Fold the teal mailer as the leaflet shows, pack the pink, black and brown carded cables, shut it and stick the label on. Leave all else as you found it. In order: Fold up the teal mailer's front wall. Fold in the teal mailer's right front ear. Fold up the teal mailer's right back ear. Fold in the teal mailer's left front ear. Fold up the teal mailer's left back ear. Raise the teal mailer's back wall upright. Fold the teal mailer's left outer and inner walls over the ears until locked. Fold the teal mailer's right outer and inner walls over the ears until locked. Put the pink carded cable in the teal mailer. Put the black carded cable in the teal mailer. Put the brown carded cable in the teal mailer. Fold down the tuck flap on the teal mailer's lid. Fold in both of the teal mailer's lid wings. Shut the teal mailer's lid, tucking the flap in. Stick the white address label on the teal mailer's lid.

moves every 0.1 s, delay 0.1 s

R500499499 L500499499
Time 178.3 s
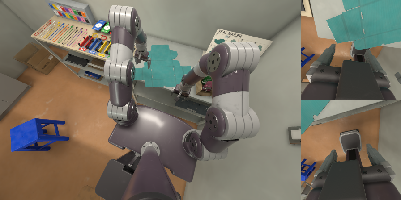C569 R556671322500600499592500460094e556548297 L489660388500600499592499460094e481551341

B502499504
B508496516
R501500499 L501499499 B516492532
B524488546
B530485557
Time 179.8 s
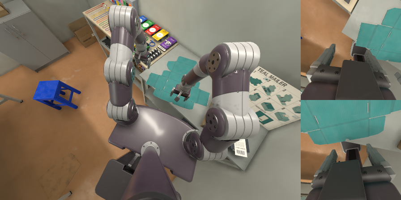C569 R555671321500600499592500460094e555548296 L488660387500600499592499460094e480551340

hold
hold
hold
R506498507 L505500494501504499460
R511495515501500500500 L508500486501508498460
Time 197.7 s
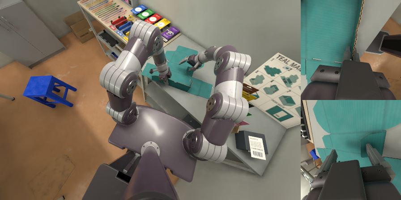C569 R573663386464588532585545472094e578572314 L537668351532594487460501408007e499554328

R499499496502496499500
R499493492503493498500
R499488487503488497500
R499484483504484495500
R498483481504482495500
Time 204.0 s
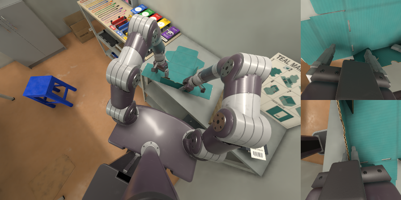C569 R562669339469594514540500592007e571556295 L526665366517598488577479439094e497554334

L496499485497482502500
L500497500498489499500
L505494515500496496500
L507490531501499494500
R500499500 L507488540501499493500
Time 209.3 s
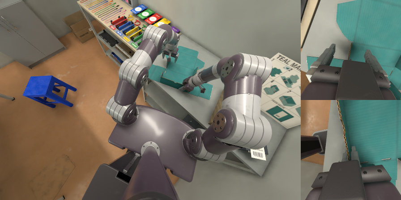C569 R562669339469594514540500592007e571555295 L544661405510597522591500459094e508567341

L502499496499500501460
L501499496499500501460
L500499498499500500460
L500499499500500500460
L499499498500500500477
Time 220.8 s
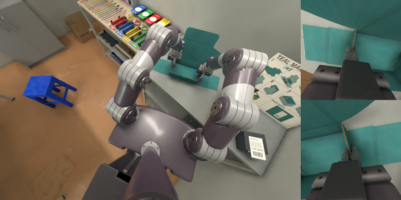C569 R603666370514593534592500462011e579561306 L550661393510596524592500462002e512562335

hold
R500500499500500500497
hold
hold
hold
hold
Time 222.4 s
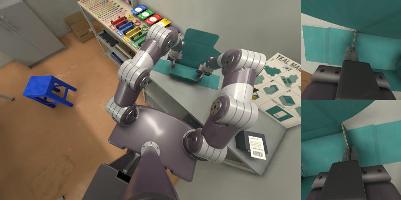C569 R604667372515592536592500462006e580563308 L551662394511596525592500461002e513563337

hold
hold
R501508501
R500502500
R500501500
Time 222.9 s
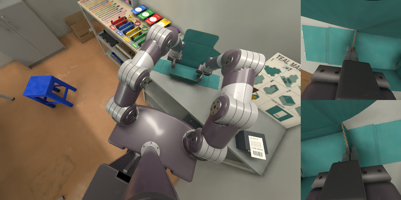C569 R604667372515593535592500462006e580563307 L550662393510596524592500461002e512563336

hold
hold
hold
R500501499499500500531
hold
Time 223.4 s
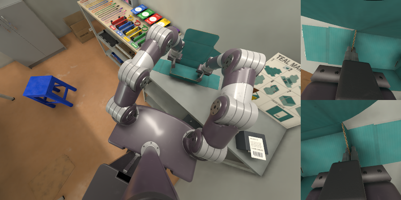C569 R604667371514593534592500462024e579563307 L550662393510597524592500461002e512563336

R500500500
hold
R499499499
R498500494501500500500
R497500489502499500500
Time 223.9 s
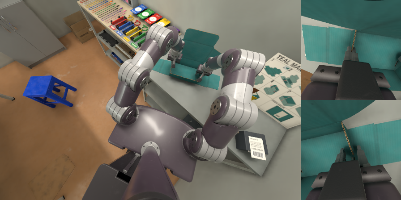C569 R603668370514593534592500462037e579562306 L550662393510597523592500461002e512562335

R496500486502498499500
R496501487
R498503493
R501503502
R503504508500500500500
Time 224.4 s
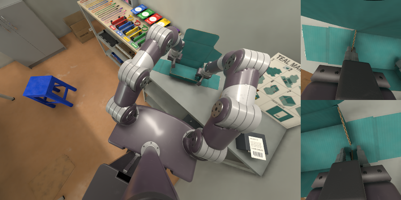C569 R602669366514592536593500464037e579561304 L550662393510597523592500461002e512563336

R504504510
R504505511
R504507511
R504507510
R503507507
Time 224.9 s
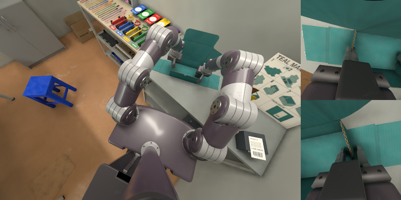C569 R604670372514593535593500464037e580565308 L550662393510597523592500461002e512563336

R502505504
hold
hold
R501506502
R501507503
hold
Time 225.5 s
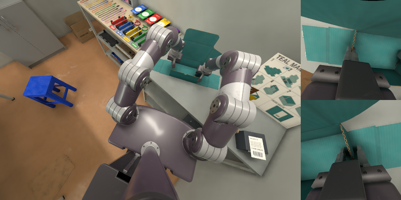C569 R605671374514592536593500464037e581566309 L550662393510597523592500461002e512563336

hold
hold
R502506502501500500463
hold
hold
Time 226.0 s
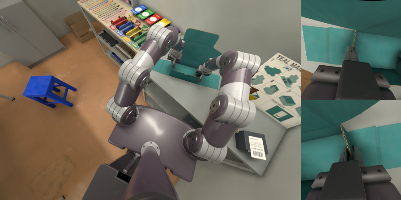C569 R605670374514592536593500464007e581566309 L550662393510597523592500461002e512563336

hold
hold
hold
R501505500 L500503500500500501540
R500503499 L500503500500500501540
L500504500500500500540
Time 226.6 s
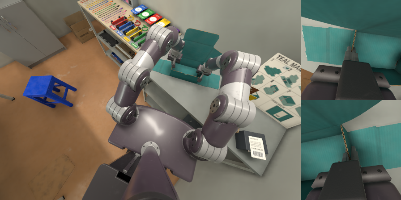C569 R605670374514592536593500464006e581566309 L550662393509597523592500461025e512563336

L500498500500500500520
L499488497500500499500
L497477495501500498500
L488468495501501496500
L477465498500501495500
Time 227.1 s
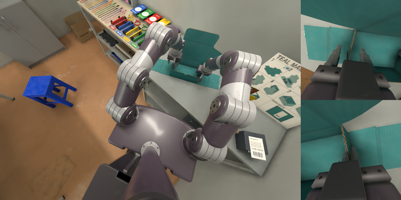C569 R605670374514592536593500464006e580566308 L549656392511597523592499461060e508556333

L464475504500501495500
L454488510500500495500
R500500499 L450496513500500495500
R500497499 L449498513500501495500
Re500499499 L450498512500501496500e471495510
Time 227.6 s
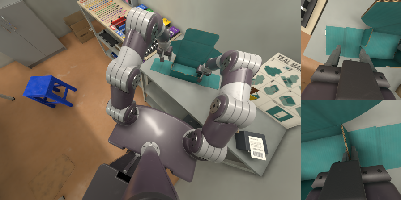C569 R605670373514592536593500464006e580565308 L527647396522595523591489460060e492548333

R500497499 L449498512500500496500
R500498499501500501500 L449498512501500496500
R500499499501500502500 L450499511501501496500
R500499499502500504500 L455499511500501496500
R500499499502500505500 L463501509500500497500
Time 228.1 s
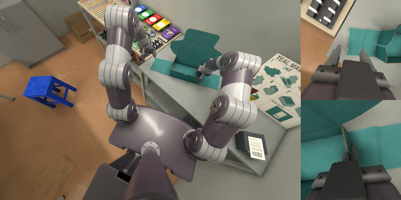C569 R605671373513592537593502464006e581566307 L500648403531592523589481459060e476549337

R501499498502500506500 L480511504498500498500
R501499498503500507500 L496523500496501499500
R501499500503500507500 L505532498495501499500
R501499500502500506500 L506535497495501499500
L504532497495501499500
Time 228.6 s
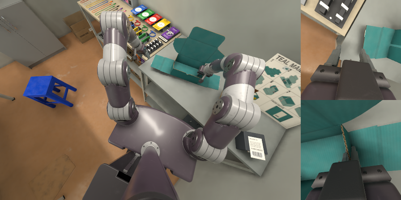C569 R605671373503591540592513464006e584568305 L494659404535592517588474459060e473559345

L505527496495501499500
L514515493
L522504491
L520492491
L516483493
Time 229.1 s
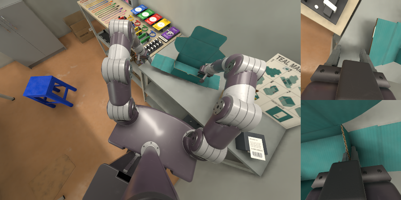C569 R606671373502591541592514464007e585568304 L501668402536593511587471459059e477563346

R497500500500499499500 L517477496501499501500
R496500500499499498500 L520473498501498503500
R496501500498499497500 L526471497502498506500
R497502501499499495500 L532470495503498508500
R497502501499499495500 L536472494503498507500
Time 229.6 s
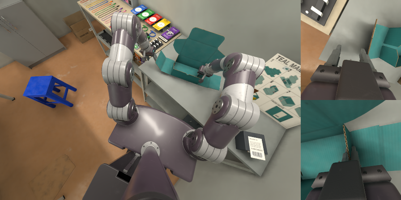C569 R606671373508592538593507463007e583567307 L512655400530594514589478460060e485553339

R498503501499500495500 L538477494
R498503501500500496500 L537485495500500499500
R499503500500500496500 L535491495498501495500
L533495493496502491500
L532499491496503488500
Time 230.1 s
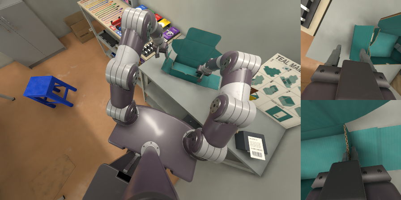C569 R605671374514592536593500464006e580567308 L531646398529595515589478461060e493551337

L533504490495504485500
R500504500 L533508491495504485500
L531511492496503490500
L528514493499501497500
L521516496502499505500
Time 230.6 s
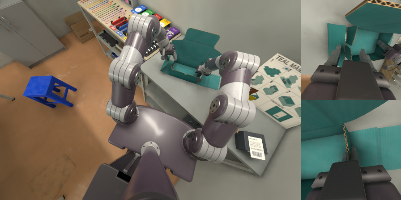C569 R605671374515592536593499464006e581567309 L548650393548588505581458459060e499558340

L515517498505496512500
L508519502507495516500
L503521504507496516500
R499504500 L501521506508496514500
L500519506510495513500
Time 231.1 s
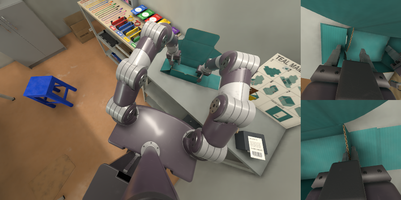C569 R605671374515592536593499463006e580567309 L553661394525595516590483461060e510564338

L496514506511495513500
L492508507511496511500
L494507513510498510500
L499508518507500509500
L501506514504501505500
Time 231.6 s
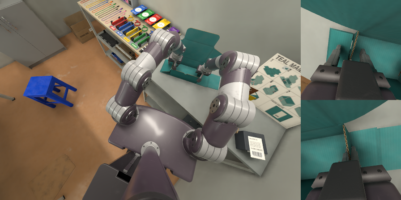C569 R605671375515592536593499463006e580567309 L552667399503594534593509466060e517570338

L500502506
hold
hold
hold
L498490497499501498500
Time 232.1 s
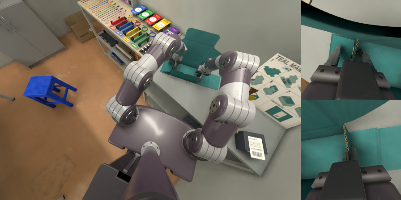C569 R605671374515592536593499463006e580567309 L552669402501593536593512465060e517572338

L497478495498502496500
L496466493496502494500
L495457492495502493500
L493452492495503492500
L490453493494504491500
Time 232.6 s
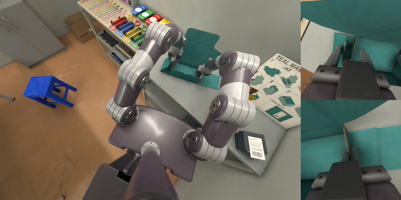C569 R605671375515592536593500464006e580567309 L549650398513594530592500461060e508556334

L479462499494504491500e472479494
L467472505494503492500
L458484510494503492500
L455493514494503491500
L453500515494503492500
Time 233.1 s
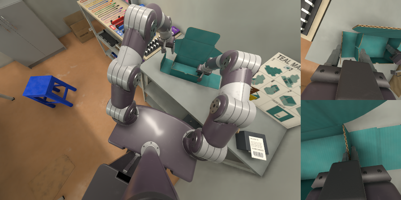C569 R605670374515592536593499464006e580566308 L532636402530593519588480456060e492547334

L455501515495503492500
L464500512497503494500
R500503499 L474500508498502496500
L487499504498501498500
L496499500
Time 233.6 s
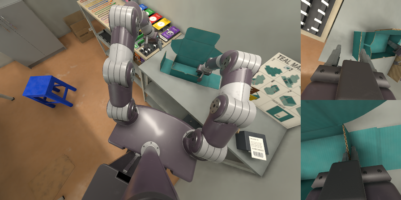C569 R605670374515592536593499464006e581566308 L515636407541591511583468454060e482551340

hold
hold
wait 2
L501500499
L502500499
hold
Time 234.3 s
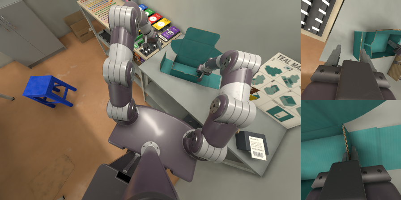C569 R605670374515592536593500464006e580566308 L515636407540591511583469454060e482551340

hold
hold
R500500499 L501507498500499500500
R500498498500500501500 L502517497499498499500
R500499498501500504500 L503527496498497499500
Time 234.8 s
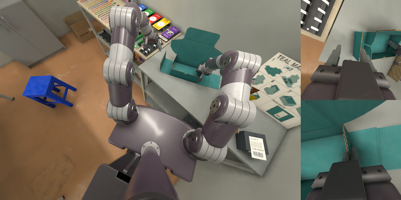C569 R605670374514592536593500464006e580566308 L516640407541591511584468456060e482552341

R500500499503500507500 L502534495498496499500
R501499499503500508500 L503538494498496498500
R501498499502500507500 L503537494498496498500
R501497499502500506500 L503534496498496499500
R500497499502500505500 L504528495498496499500
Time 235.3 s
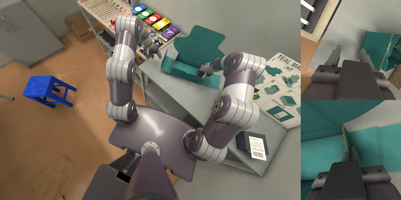C569 R605669374504591540593512464006e584566305 L517660405542590510586464464060e483562347

R500498499502500503500 L513515492
L524503489
R500500499498500497500 L526497489500500498500
R499503499497500493500 L523496490500500495500
R497503500497500492500 L523497489500500494500
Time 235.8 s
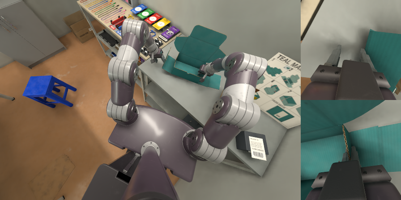C569 R606670374507592539593508464007e583566306 L527663400545589510585460466059e488564346

R496503500497500493500 L526496488499499493500
R496503501498499496500 L529495488499499492500
R497504500499499498500 L528495489499500492500
L518496493500500494500
L505498497500499494500
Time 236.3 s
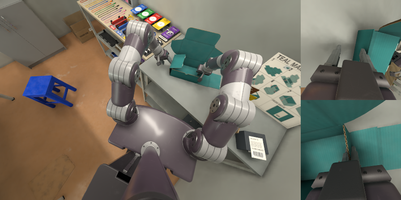C569 R605670374514592537593500464007e581565308 L540661396556583510580450468060e492564344

L490501503499498491500
L478503508499498487500
L471501510498498486500
L470496511497498487500
R499504499 L477487508498499492500
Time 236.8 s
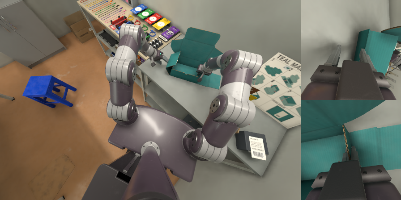C569 R605670374514592537593500464006e581565308 L530661400572569510569433473060e481569348

L486480505
L493485502
L498495500500500500500
hold
hold
L518501492
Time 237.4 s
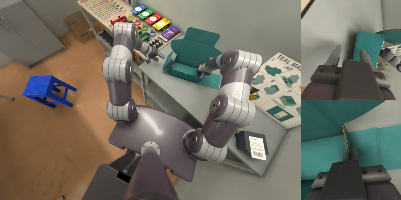C569 R605670374514592537593500464006e581565308 L526656401573567510567431473060e478567348

L534502485
L537500485
L531497487
L527492489501500501500
L525488490501500502500
